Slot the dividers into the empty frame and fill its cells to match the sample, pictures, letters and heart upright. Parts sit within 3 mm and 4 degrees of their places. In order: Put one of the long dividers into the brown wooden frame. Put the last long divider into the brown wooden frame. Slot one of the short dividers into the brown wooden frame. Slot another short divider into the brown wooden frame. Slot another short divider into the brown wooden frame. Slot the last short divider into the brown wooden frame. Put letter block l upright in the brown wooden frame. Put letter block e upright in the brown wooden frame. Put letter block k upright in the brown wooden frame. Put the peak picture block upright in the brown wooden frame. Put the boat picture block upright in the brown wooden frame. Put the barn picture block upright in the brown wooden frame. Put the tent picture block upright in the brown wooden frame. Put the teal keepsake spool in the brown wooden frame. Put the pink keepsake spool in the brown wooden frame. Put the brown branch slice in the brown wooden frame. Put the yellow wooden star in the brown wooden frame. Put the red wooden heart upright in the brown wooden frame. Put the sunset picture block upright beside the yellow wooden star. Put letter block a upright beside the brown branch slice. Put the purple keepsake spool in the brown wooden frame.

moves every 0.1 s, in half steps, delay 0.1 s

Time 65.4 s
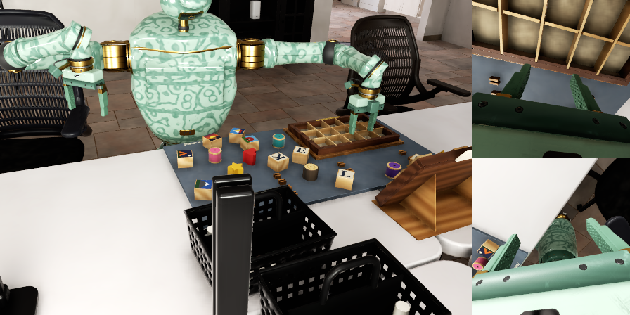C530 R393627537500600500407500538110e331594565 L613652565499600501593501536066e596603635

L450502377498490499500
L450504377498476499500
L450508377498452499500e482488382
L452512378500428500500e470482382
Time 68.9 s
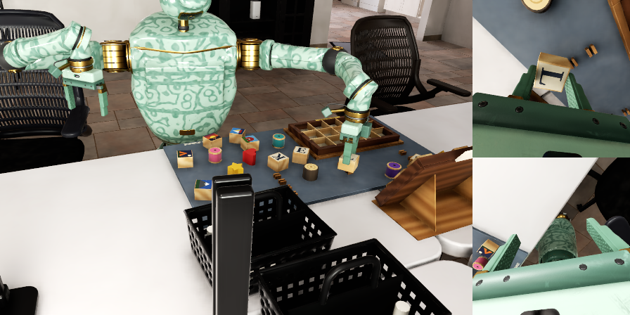C530 R393627537500600500407500538110e331594565 L593649519501600500556499583047e589597589

L541484623502596501500
L542488625503598502500
L541492627504598500500
L543496626503600499500
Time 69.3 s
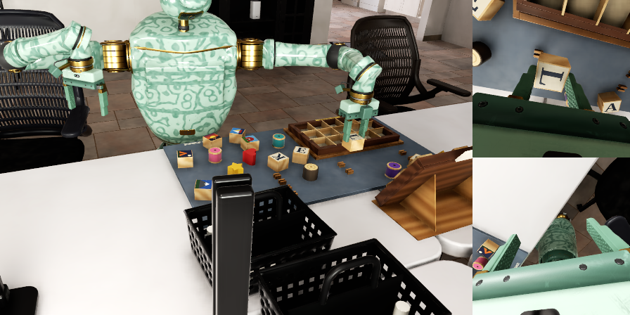C530 R393627537500600500407500538110e331594565 L602646544500600500596500528047e596600612

L543500626502600501500
L542502628502598501500e486516612
L542506628503598499500e479526605
L542510625503598499500e472530593
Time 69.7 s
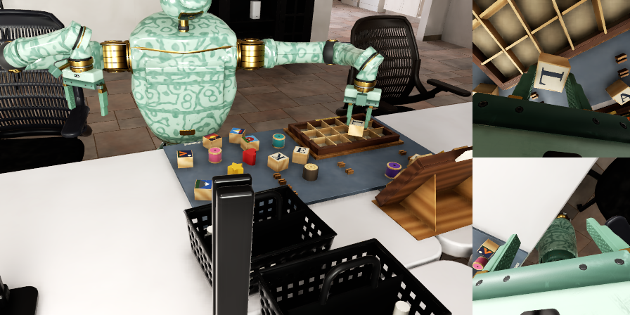C530 R393627537500600500407500538110e331594565 L611647570499600500590500457047e595603637

L538510616502592501500e468532584
L533510601502582501500e468532570
L524508574501560498500e476526546
L515506547501538498500e485522524
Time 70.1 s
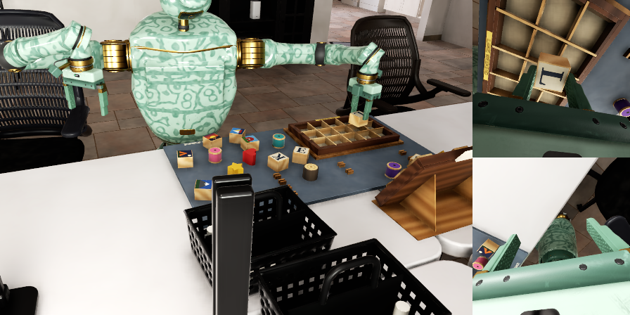C530 R393627537500600500407500538110e331594565 L618649593499600500548501412047e589609655

L508502521502518501500e494510510
L503500507502506501500
hold
hold
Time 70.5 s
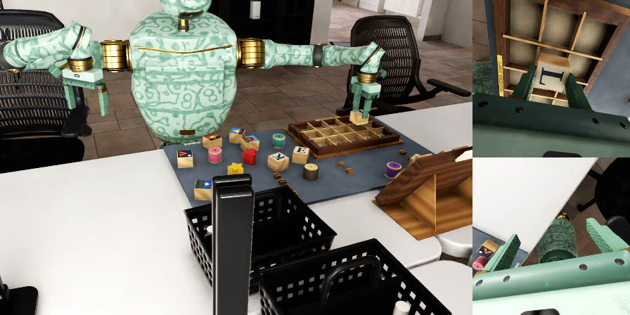C530 R393627537500600500407500538110e331594565 L620650597499600501536501407047e587612658

hold
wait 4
L497512501
L498526499498502499500
L500536500
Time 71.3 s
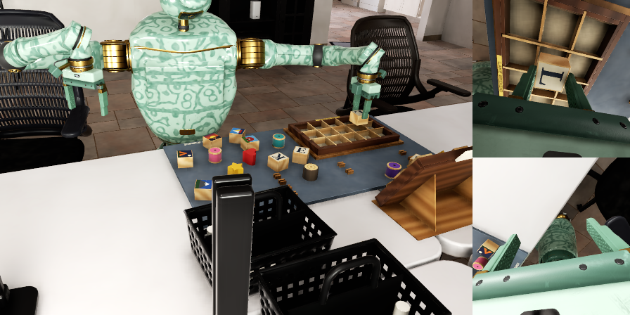C530 R393627537500600500407500538110e331594565 L620651597499600501537501407047e587612658

L502540501
L499536502e494522501
L499526502
L500514500
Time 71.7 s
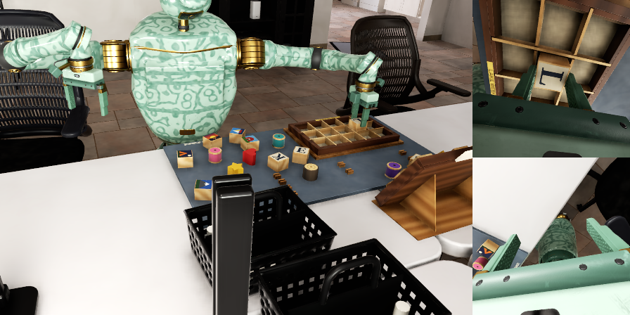C530 R393627537500600500407500538110e331594565 L619660597499600500536501407047e586617659

L502506501500500500510
L499502502500500500504
hold
hold
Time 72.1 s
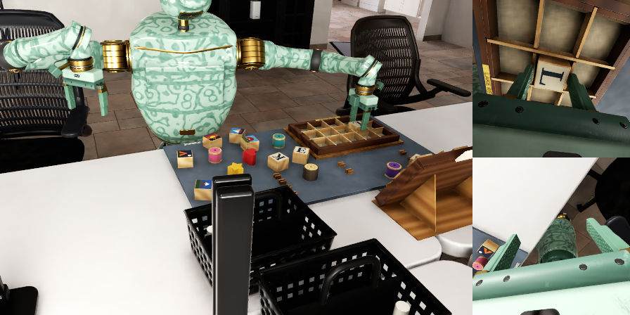C530 R393627537500600500407500538110e331594565 L620661597499600500536501407051e586617659

hold
hold
L500482500
L498468499
L493468493500498500500
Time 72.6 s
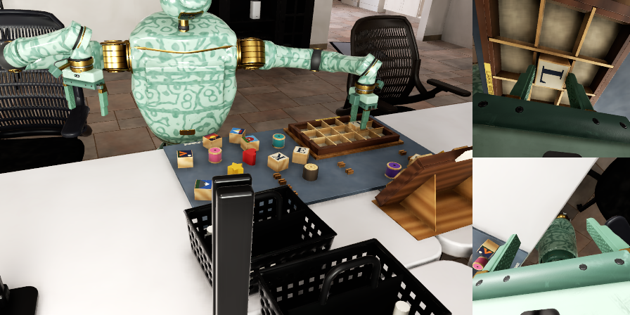C530 R393627537500600500407500538110e331594565 L619658596499600500536501407051e586616659

L482478484500494500500
L462484467500488500500
L440488448500480500515e514482478
L422488432500472500500e520480465
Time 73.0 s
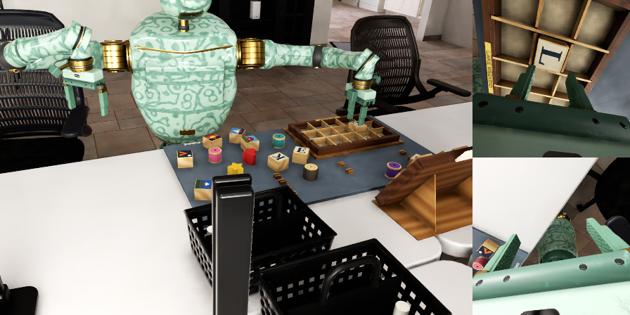C530 R393627537500600500407500538110e331594565 L612654590500600500544501410053e588612656

L414488422500464500500e525474449
L409490419499458502500
L407496418499452502500
L407500415499448502500
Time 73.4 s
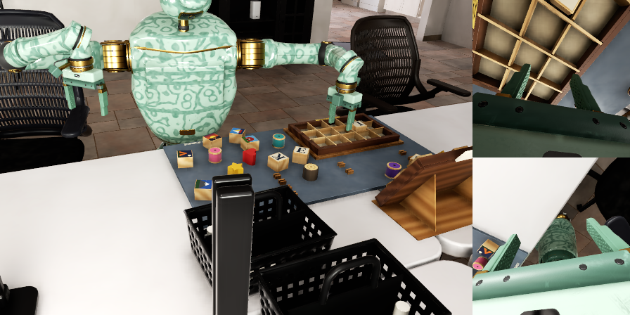C530 R393627537500600500407500538110e331594565 L596652575500600501565500424066e592607648

L408502417499448502500
L407506418497454501500
L409510419497460501500
L416512426499468502500
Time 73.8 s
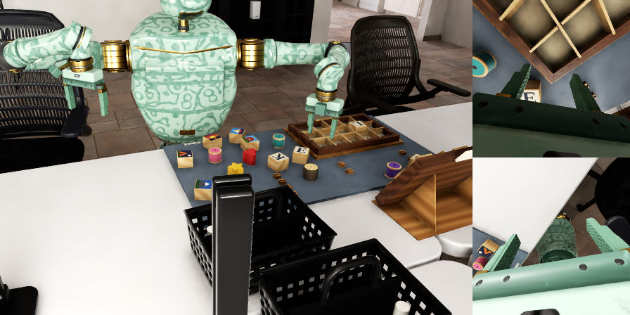C530 R393627537500600500407500538110e331594565 L574653555501600501589499455066e597602623

L430510435499474502500e495484407
L449508454499482502500
L469504471497488501500
L487502487
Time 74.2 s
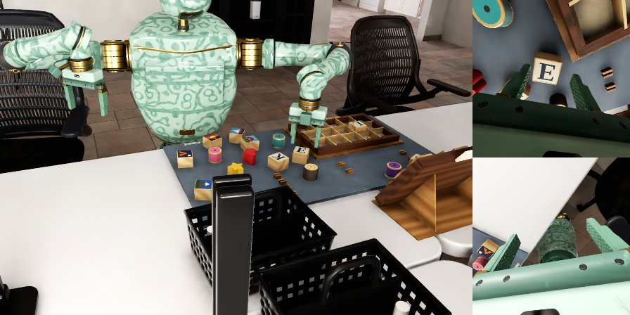C530 R393627537500600500407500538110e331594565 L563655546501600502595499468066e596599610

hold
hold
hold
L499510502
L496522502
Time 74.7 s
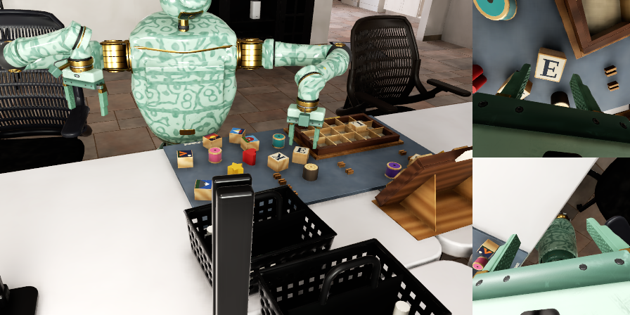C530 R393627537500600500407500538110e331594565 L562655544501600501595499469066e595599608

L498528503
L498528503
L499520502
L499510502500500500460
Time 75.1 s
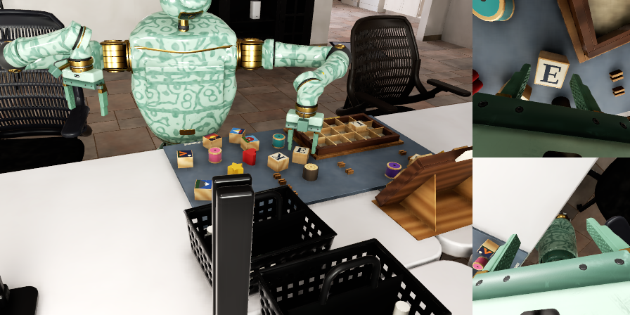C530 R393627537500600500407500538110e331594565 L562661545501600501595499469066e595601608

L499504502500500500460
L499500502500500500460
L500500500499500502490
L500496500500500500490
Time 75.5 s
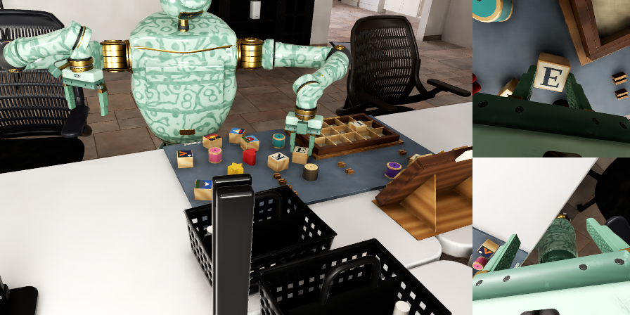C530 R393627537500600500407500538110e331594565 L561662545501600501595499469047e595601608

L502480501500502500490
L502460504500508500500
L505440510500526500500
L507432519500546500500
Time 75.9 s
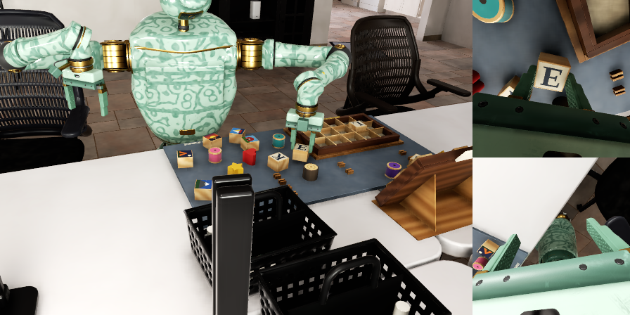C530 R393627536500600500407500538110e331594565 L562658545501600501594500467047e595600608

L509450527501570498500
L514476535501588498500
L519490545503596499500
L524492553502598501500
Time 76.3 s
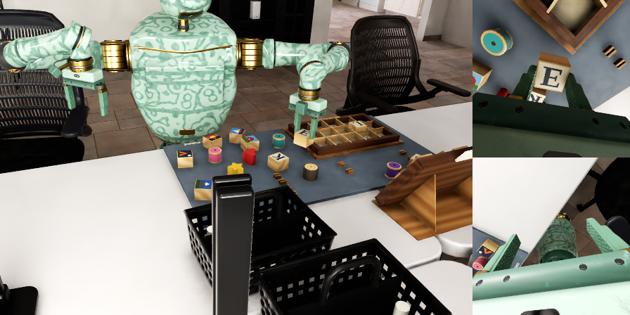C530 R393627537500600500407500538110e331594565 L564648550501600500568500427047e596599614

L527494559502600501500
L528498565501600498500
L528500565501600498500
Re502500501 L526502564502600501500e488518572
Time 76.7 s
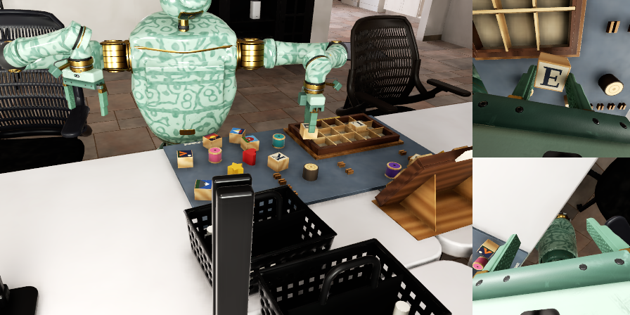C530 R393627537500600500407500538110e331594565 L569647562500600501502501400047e596601628

L526504556502600501500e489522566
L521504549500598500500e488524554
L515502540500592500500
L513504532500582500500
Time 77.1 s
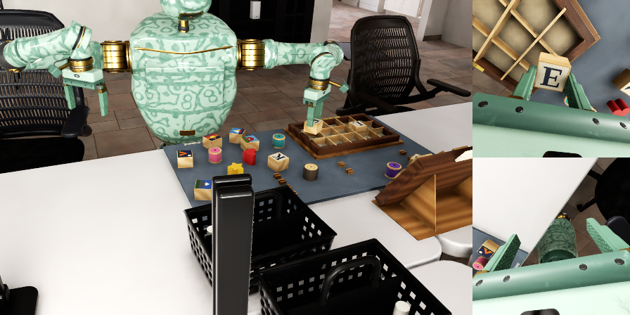C530 R393627536500600500407500538110e331594565 L574648574499600501435500424047e594605643

L511504521501560498500
L506500513501538498500
L501498506500518500500
hold
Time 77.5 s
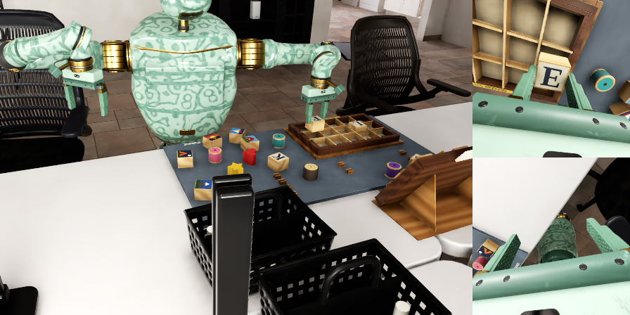C530 R393627537500600500407500538110e331594565 L577649579500600501408500461047e592608648

L500500500
hold
L500502500
L500512500
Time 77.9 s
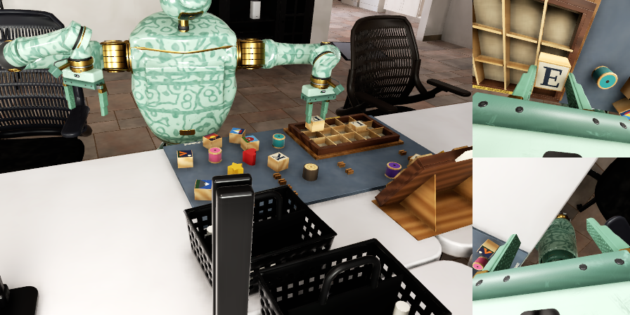C530 R393627537500600500407500538110e331594565 L577649579499600501407500463047e592608648

L501524498e501510498
L499536497500502500500e501512503
Re499502502 L499542497e498512503
L500536500
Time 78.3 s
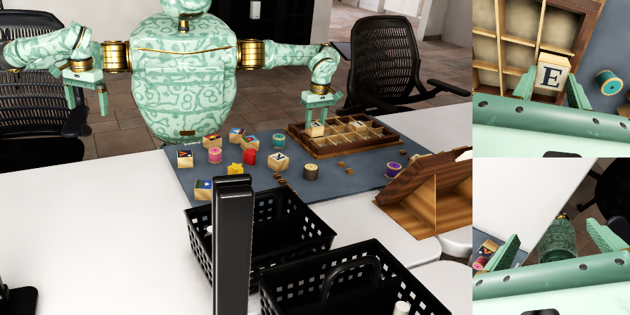C530 R393627537500600500407500538110e331594565 L577656579500600501407500464047e592609648

L501524503
L499514502
L498506499500500500510
L500502500500500500504
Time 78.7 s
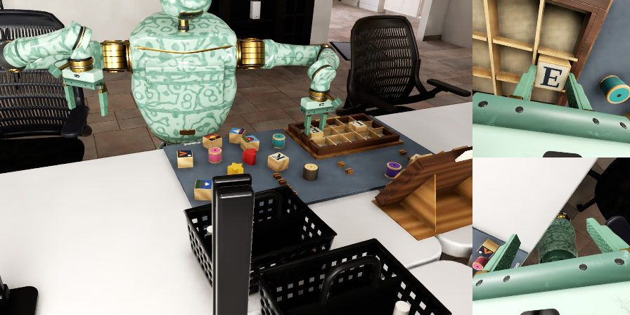C530 R393627537500600500407500538110e331594565 L577661579500600501407500464049e592610649

hold
hold
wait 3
L499482502
L497468501
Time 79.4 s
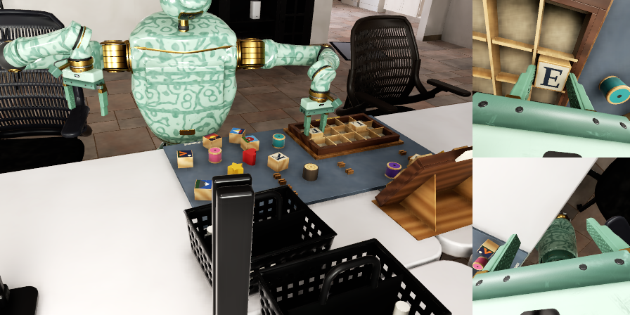C530 R393627537500600500407500538110e331594565 L577661579500600501407500464051e592610649

L492472490500498500500
L480484476500496500515
L463488451500492500500
L444488427500490500500
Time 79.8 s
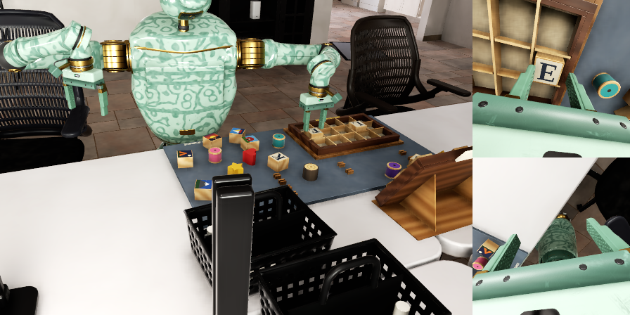C530 R393627537500600500407500538110e331594565 L575656576500600501407500463065e593608645

L431490410500486500500
L423494400499484502500
L421498396497482501500e495458358
L420504398497482501500
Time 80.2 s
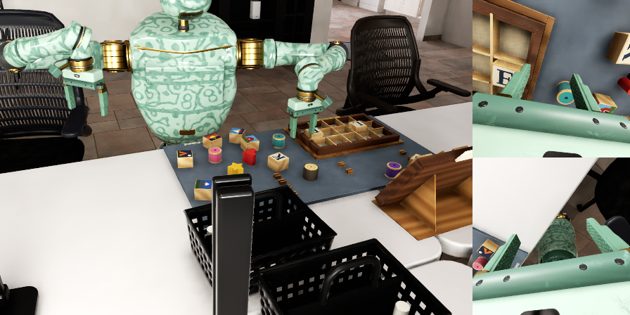C530 R393627537500600500407500538110e331594565 L561654558500600502411501454066e597600620

L427506405497484501500
L434510416497486501500
L454508438
L471506463497496501500
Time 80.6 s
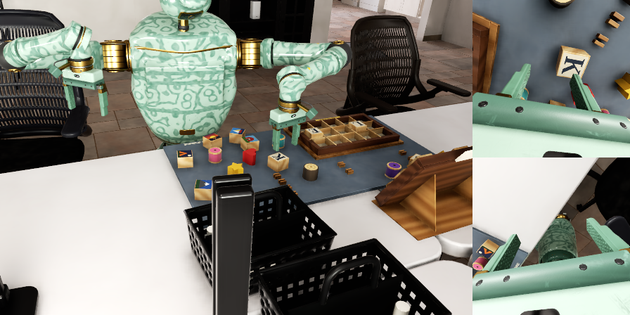C530 R393627536500600500407500538110e331594565 L544655537501600501418502443066e589594590

L489502484
hold
hold
L500498500500500500500
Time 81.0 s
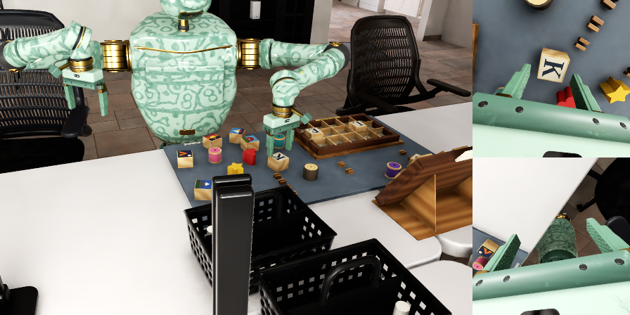C530 R393627537500600500407500538110e331594565 L542656533501600500419501442066e588594588

hold
hold
L500510500500498500500
L500520500
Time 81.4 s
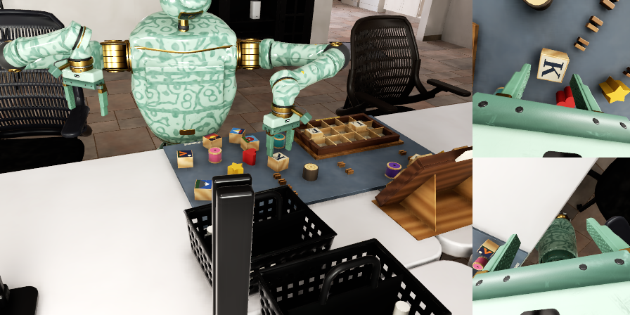C530 R393627537500600500407500538110e331594565 L542656533501600500419501442066e588594587

L499526497
L499526497
L500518500
L501510503499500502460
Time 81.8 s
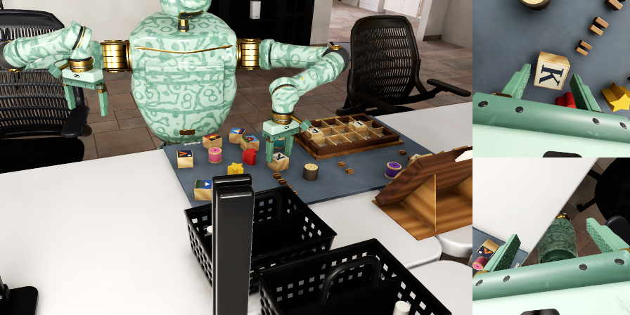C530 R393627537500600500407500538110e331594565 L542662532501600501419501441066e588596586

L499502502499500502460
L499500502500500500460
hold
hold
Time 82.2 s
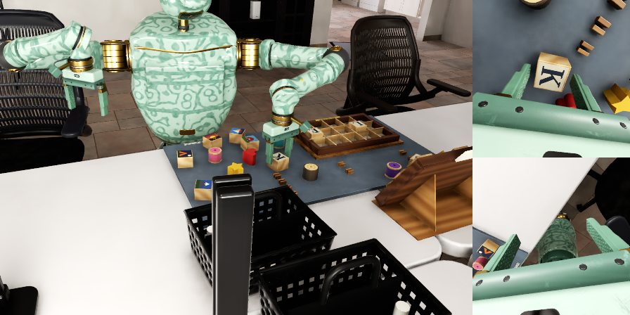C530 R393627537500600500407500538110e331594565 L542662533501600501419501441066e588597587

hold
L500498500500500500460
L500498500500500500490
L500496500500500500490
L501478503500498500490
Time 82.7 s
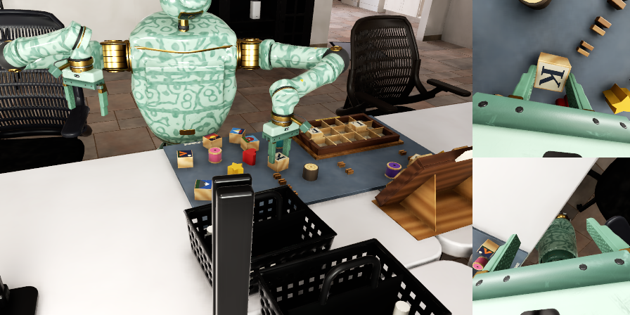C530 R393627537500600500407500538110e331594565 L542662532501600501419501441047e588597586

L504458505
L515438517498490499500e509468527
L530430531500480500500e515466545
L550446552500466500500
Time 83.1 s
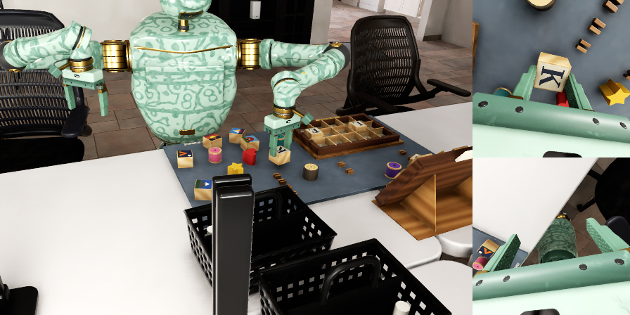C530 R393627536500600500407500538110e331594565 L543655534501600500421501438047e589593589

L568468573503452499500
L580484588503440499500
L586490592503430499500
L590494594503426499500
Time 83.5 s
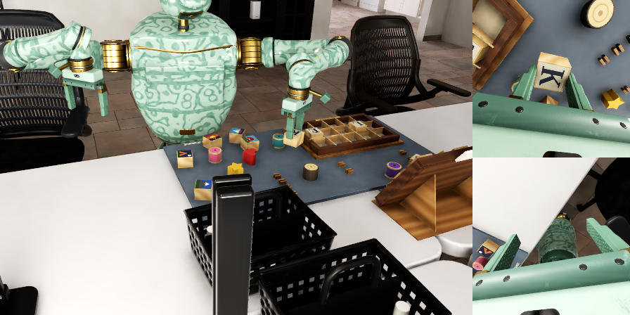C530 R393627537500600500407500538110e331594565 L556646548500600500445500416047e595593609

L589498596503426499500
L589504596503426499500
L588508593503428499500e477562608
L581512586501438498500e471554595
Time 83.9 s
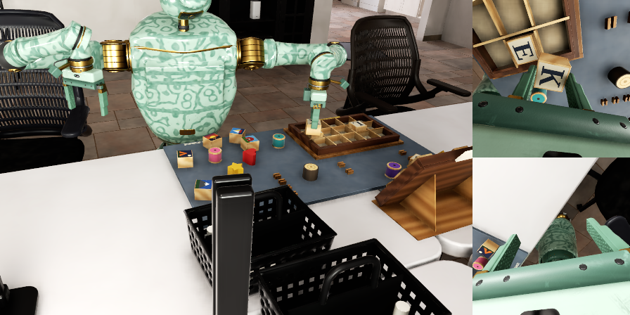C530 R393627537500600500407500538110e331594565 L575646567499600500495500400047e596605635

L571512575501450498500e470540578
L552510556504464498500e478522550
L532508536503478499500
L514504518503488499500
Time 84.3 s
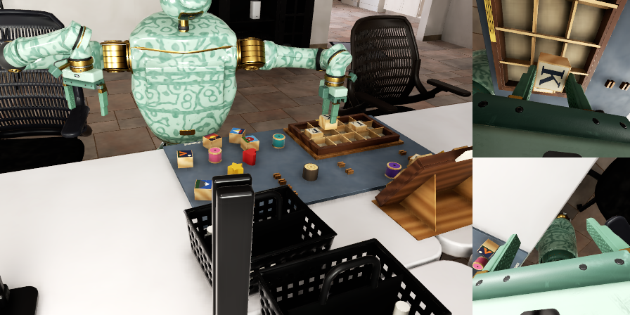C530 R393627537500600500407500538110e331594565 L589649582499600500532500405047e590614652

hold
hold
hold
L500512500498502499500
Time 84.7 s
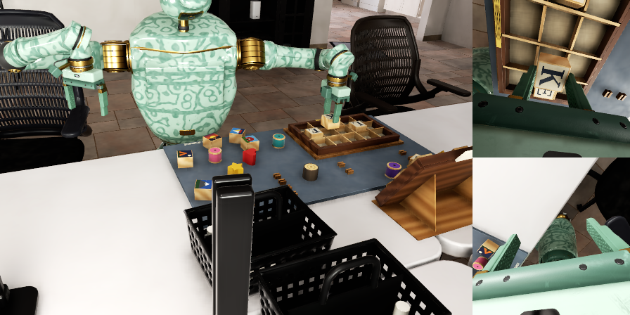C530 R393627537500600500407500538110e331594565 L591649585499600501537502407047e589614653

L500526500
L499538502
L499542502
L499536502e492522505
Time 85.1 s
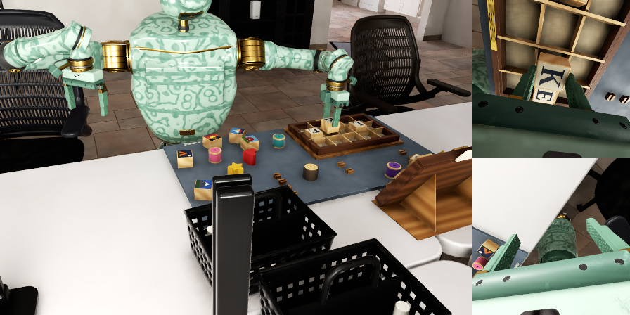C530 R393627537500600500407500538110e331594565 L591656585500600501536501407047e588617655

L500526500e493524503
L500516500e496512502
L500508500500500500510
L499502502500500500504
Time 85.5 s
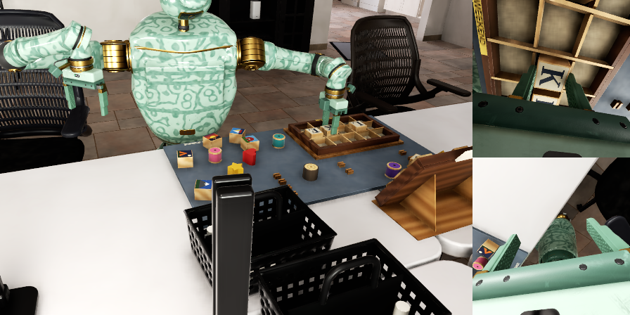C530 R393627537500600500407500538110e331594565 L591661585500600501536501407047e587620655

hold
hold
hold
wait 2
L500480500
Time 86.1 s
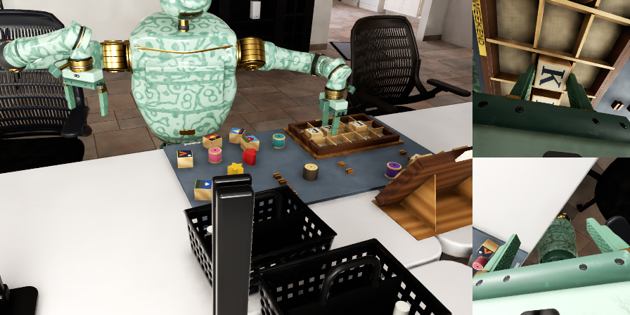C530 R393627537500600500407500538110e331594565 L591661585500600501536501407051e587620655

L498466499
L489470491
L475482480500502500515
L453488459500504500500e522478457
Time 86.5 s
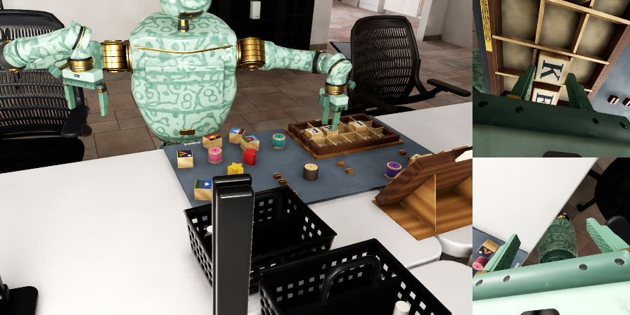C530 R393627537500600500407500538110e331594565 L590656584500600501536501407051e588617654

L432492439499504502500e529470438
L415492425499506502500e533456414
L406490417499508502500
L400492414499510502500
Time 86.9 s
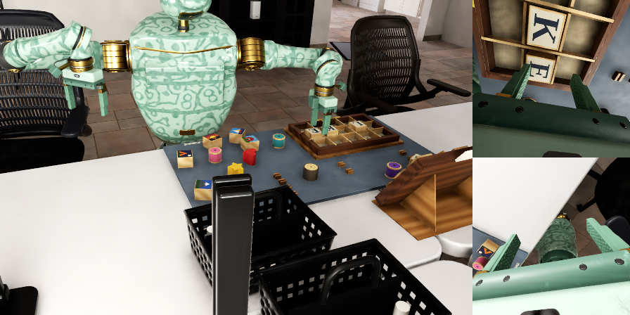C530 R393627537500600500407500538110e331594565 L577654572500600501533501406066e594610641

L402494412499510502500
L402494412499512502500
L402494412499514502500
L400496411498516503500
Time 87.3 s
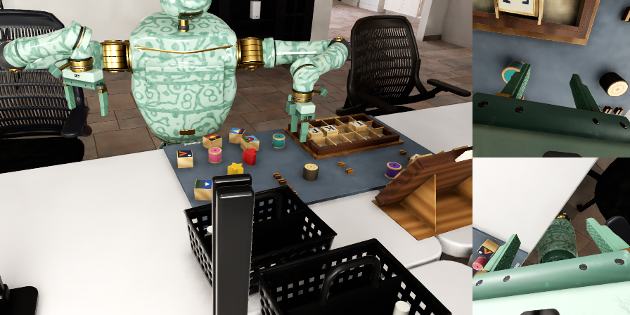C530 R393627537500600500407500538110e331594565 L554652551501600502525501403066e594592606

L400498411498516503500e450458369
L402498412499516502500e438462376
L402500412497516501500
L400502411497516501500
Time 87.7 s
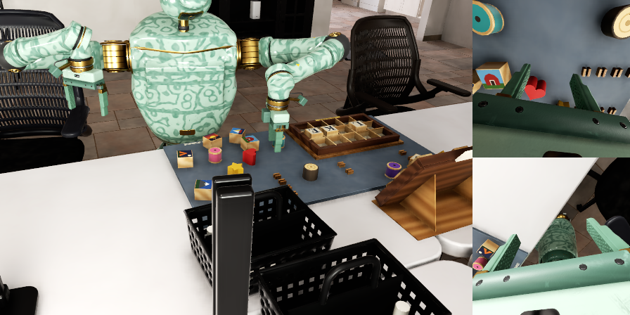C530 R393627537500600500407500538110e331594565 L536652535501600502515502401066e585585585

L402504412497514501500
L401504410498512503500
L401504410498512503500
L403506411497510501500
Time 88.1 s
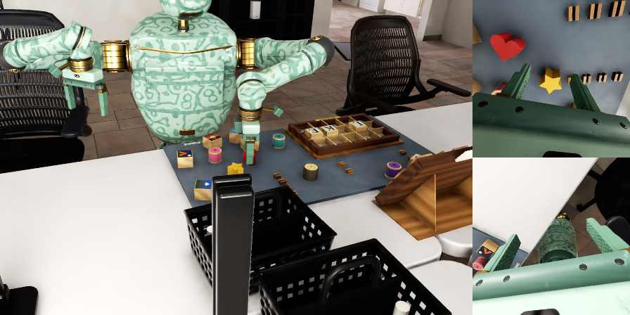C530 R393627537500600500407500538110e331594565 L515653516501600502505502400066e567584563

L403508413497508501500
L410508418497506501500
L423508428497504501500
L443506448497504501500
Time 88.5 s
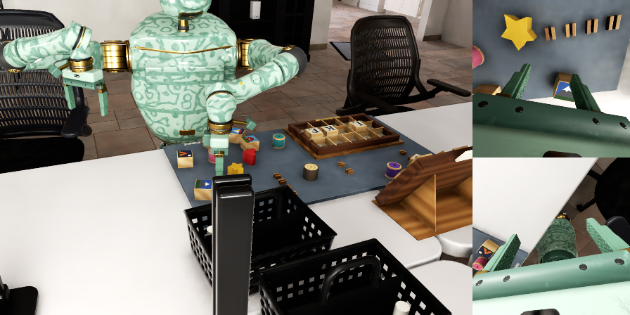C530 R393627537500600500407500538110e331594565 L495655498501600502499502400066e543589549

L465502466
L485500483
hold
hold
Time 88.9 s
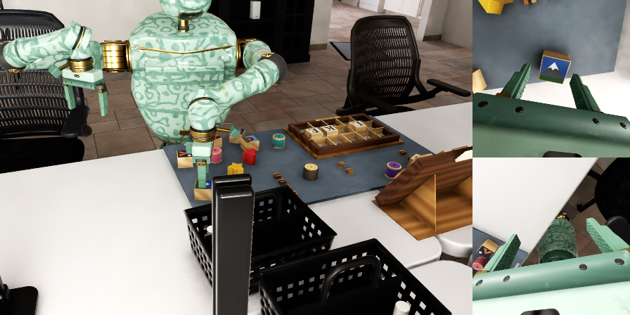C530 R393627537500600500407500538110e331594565 L486656491501600502497502400066e531592545

hold
hold
L501508498
L502518497
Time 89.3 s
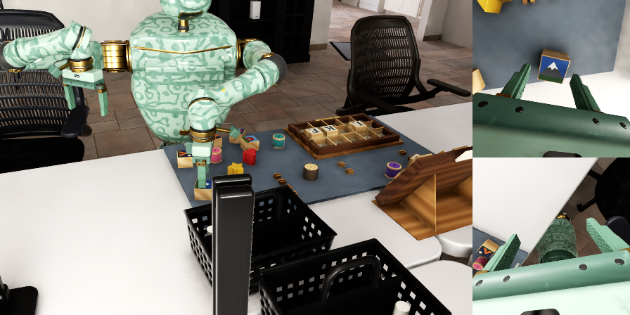C530 R393627537500600500407500538110e331594565 L486656490501600501497501400066e531592545

L502524497498498499500
L499524497
L498516499
L499508502500500500460e499498502
